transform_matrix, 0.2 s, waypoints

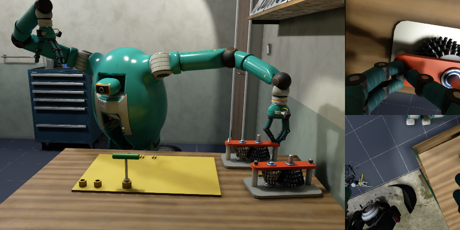R 314 -198 402, 0 0 -100, 0 100 0, 126, tips 0 -75 146, 12 74 147, -12 74 147. L 82 787 109, 0 0 -100, 50 -86 0, 2, tips 0 13 145, 12 -7 147, -12 -6 145. Base. Camera 1348 933 507, -87 -42 -24, -44 90 1
right matrix: -1.000 0.001 0.002 0.314 0.001 1.000 0.001 -0.198 -0.002 0.001 -1.000 0.402; gripper: 0.126; thumb: 0.000 -0.075 0.146; index: 0.012 0.074 0.147; middle: -0.012 0.074 0.147
left matrix: 0.864 0.503 0.000 0.082 0.503 -0.864 -0.001 0.787 -0.001 0.001 -1.000 0.109; gripper: 0.002; thumb: 0.000 0.013 0.145; index: 0.012 -0.007 0.147; middle: -0.012 -0.006 0.145
base: 0.000 0.000 0.000

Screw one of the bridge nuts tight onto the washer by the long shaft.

right matrix: -1.000 0.001 0.001 0.315 0.001 1.000 0.001 -0.197 -0.001 0.001 -1.000 0.401
left matrix: 0.960 -0.279 0.001 0.081 -0.279 -0.960 -0.006 0.787 0.003 0.005 -1.000 0.109; gripper: 0.000; thumb: 0.000 0.012 0.144; index: 0.012 -0.005 0.146
base: 0.000 0.000 0.001
